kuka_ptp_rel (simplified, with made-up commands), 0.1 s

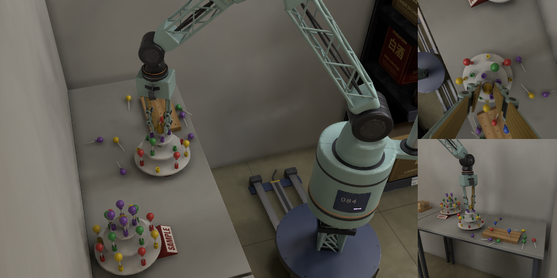R joints 87 31 101 0 48 -80, 67 -749 189, 0 0 -100, -12 -99 0, 35. Torso joints 50. Base. Camera 1372 -430 1397, -72 -7 -69, -11 99 0

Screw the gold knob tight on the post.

PTP_REL {A1 -0.01, A2 -0.02, A3 0.01, A4 -0.03, A5 -0.01, A6 -8.72}
